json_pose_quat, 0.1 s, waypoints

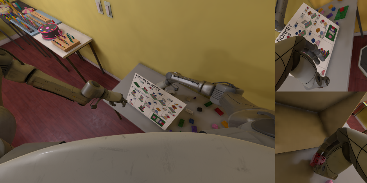R 558 -227 34, 0 0 -100, -4 100 0, 25, tips 15 29 134, 25 71 136, 6 71 135, -10 43 66. L 394 109 198, 0 0 -100, 0 100 0, 42, tips 14 -22 134, 26 -80 135, 7 -80 135, -11 -43 71. Base. Camera 123 -5 851, 49 -4 -87, -7 -100 0
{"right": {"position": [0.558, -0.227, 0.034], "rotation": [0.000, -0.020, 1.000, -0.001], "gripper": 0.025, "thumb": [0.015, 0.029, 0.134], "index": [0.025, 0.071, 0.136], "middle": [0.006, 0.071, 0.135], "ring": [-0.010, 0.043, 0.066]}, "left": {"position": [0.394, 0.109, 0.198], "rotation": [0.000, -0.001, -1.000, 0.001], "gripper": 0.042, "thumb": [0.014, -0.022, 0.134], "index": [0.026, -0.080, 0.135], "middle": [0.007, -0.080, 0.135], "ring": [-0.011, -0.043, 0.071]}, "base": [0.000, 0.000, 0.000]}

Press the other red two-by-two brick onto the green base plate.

{"right": {"position": [0.536, -0.255, 0.084], "rotation": [0.001, -0.018, 1.000, 0.002], "gripper": 0.010, "thumb": [0.019, 0.065, 0.120], "index": [0.023, 0.051, 0.129], "middle": [0.006, 0.054, 0.128], "ring": [-0.010, 0.044, 0.063]}, "left": {"gripper": 0.043, "thumb": [0.014, -0.021, 0.134], "ring": [-0.011, -0.043, 0.070]}}
